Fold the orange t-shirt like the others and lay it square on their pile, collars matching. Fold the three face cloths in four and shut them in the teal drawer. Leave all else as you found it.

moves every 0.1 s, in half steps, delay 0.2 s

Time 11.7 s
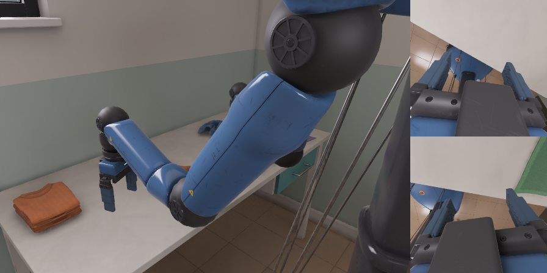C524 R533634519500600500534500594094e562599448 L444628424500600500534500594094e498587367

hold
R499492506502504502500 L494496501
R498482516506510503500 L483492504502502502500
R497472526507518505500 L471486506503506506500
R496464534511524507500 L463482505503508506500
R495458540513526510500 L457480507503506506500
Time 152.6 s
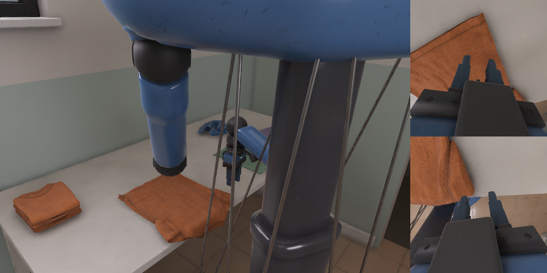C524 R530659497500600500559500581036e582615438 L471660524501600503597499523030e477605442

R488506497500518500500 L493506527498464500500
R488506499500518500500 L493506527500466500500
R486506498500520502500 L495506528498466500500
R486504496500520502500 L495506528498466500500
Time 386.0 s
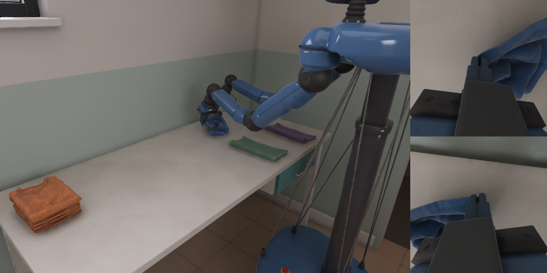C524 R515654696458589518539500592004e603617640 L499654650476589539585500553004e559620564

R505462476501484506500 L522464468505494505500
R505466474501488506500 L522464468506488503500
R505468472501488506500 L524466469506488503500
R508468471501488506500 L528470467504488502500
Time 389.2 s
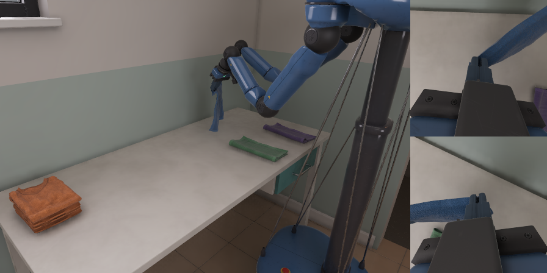C524 R517602682445583506511500599004e607589637 L511602634467583544579500561004e568598553

hold
hold
hold
B499500501
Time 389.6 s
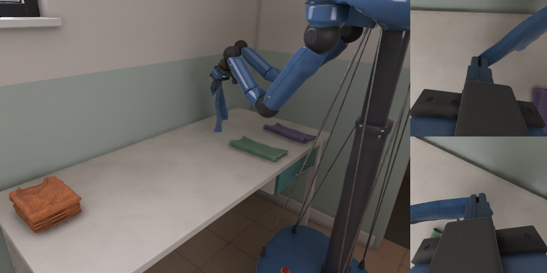C524 R517602683445583506511500599004e607589637 L511602634467583544580500561004e568599553

B494504511
B485511527
B476518544
B470522555
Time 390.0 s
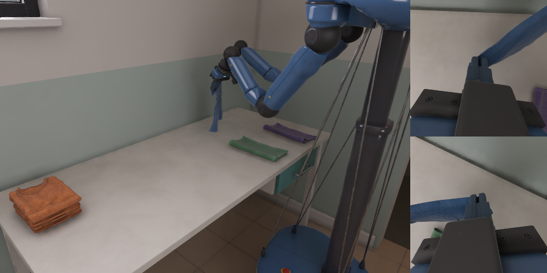C524 R516603681445583505510501600004e607589636 L511603632466584543579500562004e569598552

B467525562
L503494490 B466525562
B469522557
L503500508500500500490 B476517546
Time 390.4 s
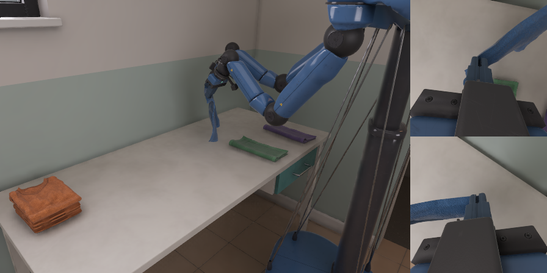C524 R501602643445583496494501600004e598589614 L504602594460583537568500573004e574598525

B485511530
L497502512498498500500 B494504513
hold
hold
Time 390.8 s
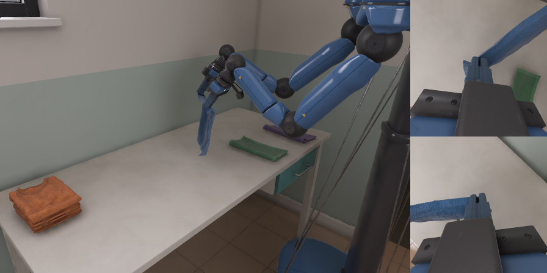C524 R494601607445583489480500598004e593589593 L504602559455583533557499582003e582599502

hold
L502498496
hold
hold
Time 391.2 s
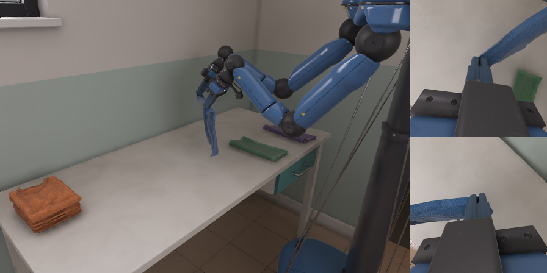C524 R492603609446583488479501598004e593589594 L502603561455584531556500583003e582598502

hold
hold
hold
hold
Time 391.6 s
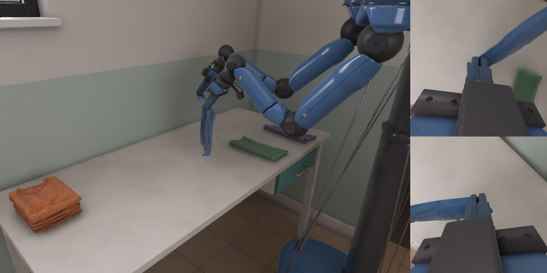C524 R493602607446583488479500598004e593589593 L503602559454583531556500583003e582598502

hold
hold
hold
hold
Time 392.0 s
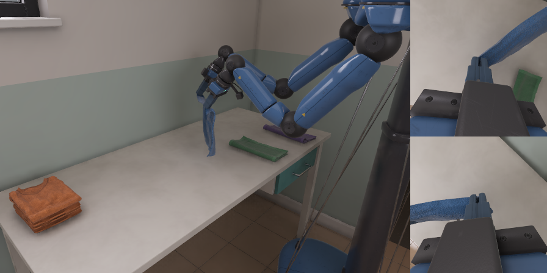C524 R493602608446583488479501598004e593589593 L503602560454583531556500583003e582598502

hold
hold
hold
hold
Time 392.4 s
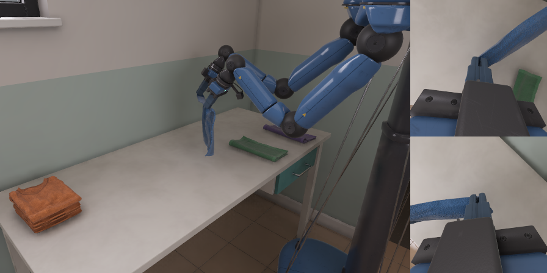C524 R493602608446583488479500598004e593589593 L503602560454583531556500583003e582598502

hold
hold
hold
hold
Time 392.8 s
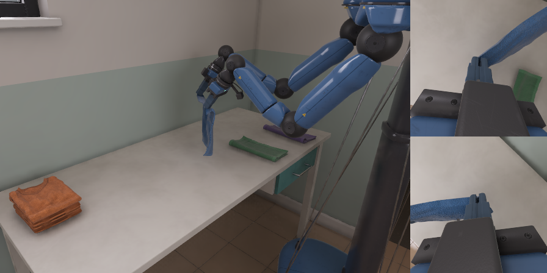C524 R493602608446583488479500598004e593589593 L503602560454583531556500583003e582598502

hold
hold
hold
hold
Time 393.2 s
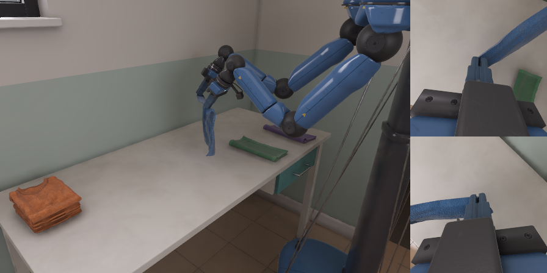C524 R493602608446583488479500598004e593589593 L503602560454583531556500583003e582598502

hold
hold
hold
hold
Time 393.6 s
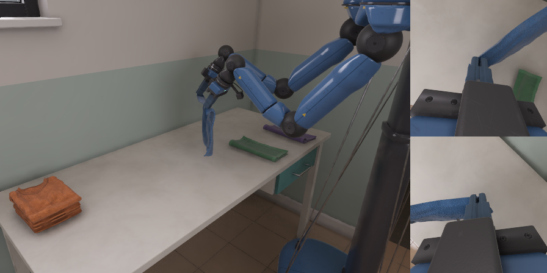C524 R493602608446583488479500598004e593589593 L503602560454583531556500583003e582598502

hold
hold
hold
hold
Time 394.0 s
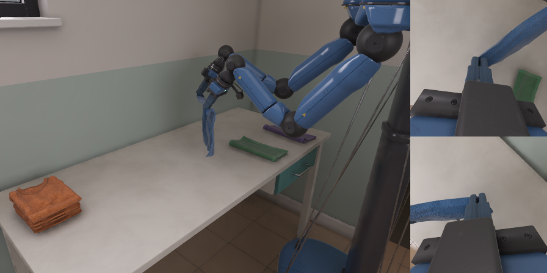C524 R493602608446583488479500598004e593589593 L503602560454583531556500583003e582598502

hold
hold
hold
hold
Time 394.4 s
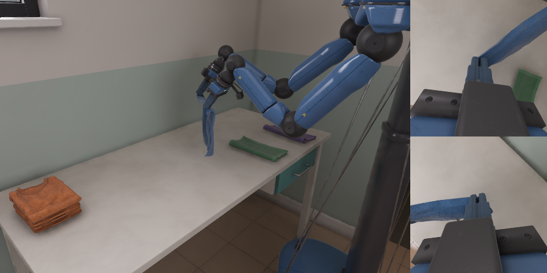C524 R493602608446583488479500598004e593589593 L503602560454583531556500583003e582598502

hold
R498500484502494500500 L506500487500494500500
R494500467502488502500 L512500471502490502500
R492498451503484504500 L518498456501484504500
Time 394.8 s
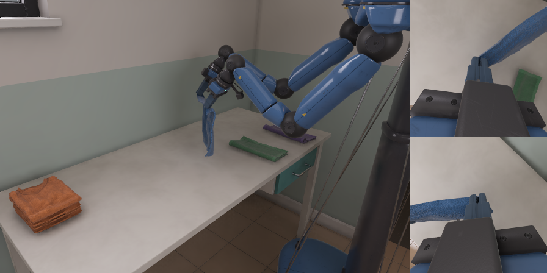C524 R493602608446583488479500598004e593589593 L503602560454583531556500583003e582598502

R492498438505482505500 L523498446501480504500
R490498434505480505500 L523500446503480504500
R490498434505478505500 L523500448503480504500
R490500436505478505500 L521502448502478502500
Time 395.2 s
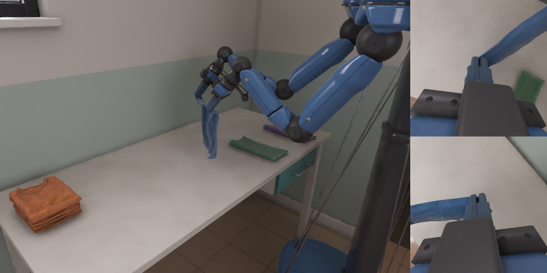C524 R491602598445582485469497595004e593590589 L507602551449582527546500589003e587603497

R490502436505478505500 L520502450502478502500
R490500434505478507500 L520500452503478504500
R490498434505480507500 L520500452503478506500
R492500436505480507500 L520502454505480507500
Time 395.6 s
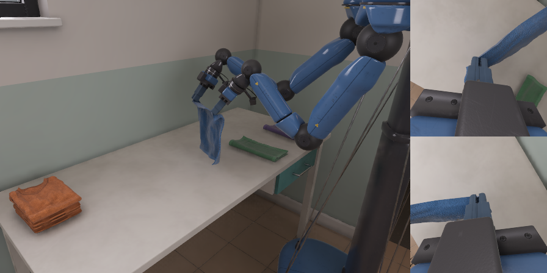C524 R488603583445581479454492588004e592590584 L511602540443580520532498595003e594607492

R492500436505478509500 L520502456507480507500
R492502435505476509500 L519502458507478507500
R492504435505478507500 L519504460507478509500
R490504436505478509500 L517504460507478509500
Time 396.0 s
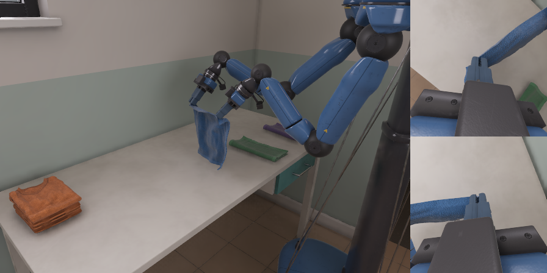C524 R486603569445579474441485580004e591589579 L515603529437576514517495598003e602610486

R492504438507478509500 L517504462507480507500
R496502451505484507500 L514504469505484505500
R498500466503488504500 L509502479503488504500
R498500484 L505500491
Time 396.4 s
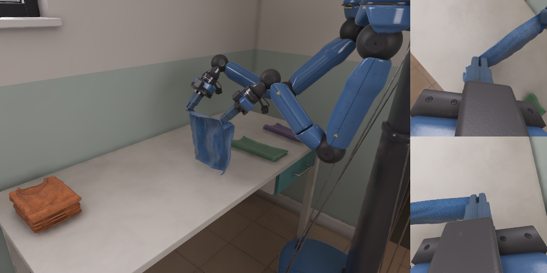C524 R484604555445577468430478568004e590589574 L519604520430571508501490599003e610613480

hold
hold
hold
hold
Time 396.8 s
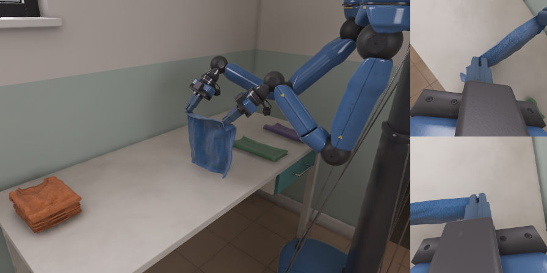C524 R483604550445577466427476564004e590588572 L520604518429570505496488599003e613613478

hold
L500500498
R500498500 L500500498
L502500498502498500500
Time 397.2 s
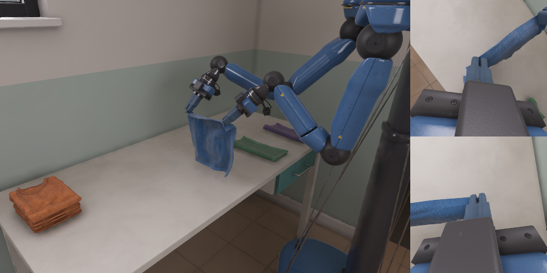C524 R483604550445577466427476564004e590588572 L520604518429570505496488599003e613613478

hold
L500500500500500500500
hold
hold
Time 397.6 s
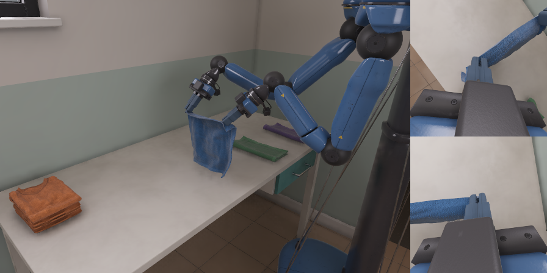C524 R483604550445577466427476564004e590588572 L520604517429570505495488599003e613613478

hold
hold
hold
hold
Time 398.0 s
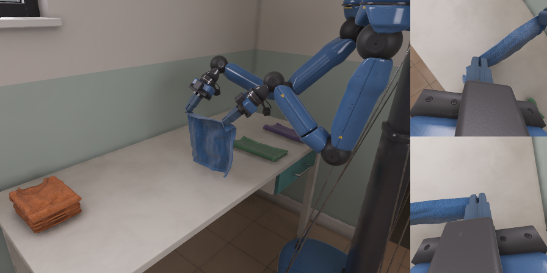C524 R483604550445577466427476564004e590588572 L520604517429570506496488599003e613613478

hold
hold
hold
hold
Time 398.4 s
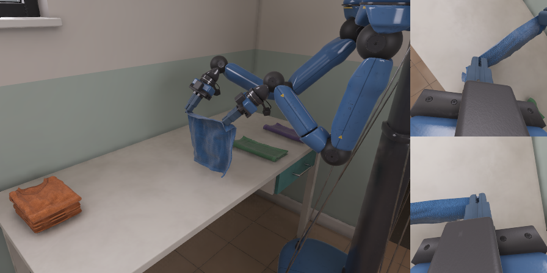C524 R483604550445577466427476564004e590588572 L520604517429570506496488599003e613613478

hold
hold
hold
hold
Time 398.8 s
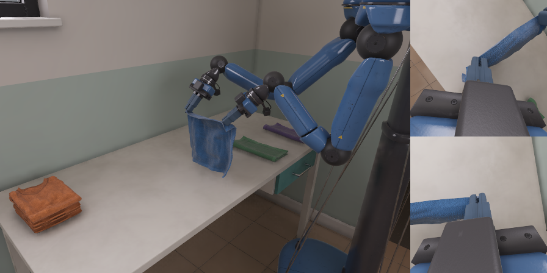C524 R483604550445577466427476564004e590588572 L520604517429570506496488599003e613613478

hold
hold
hold
hold
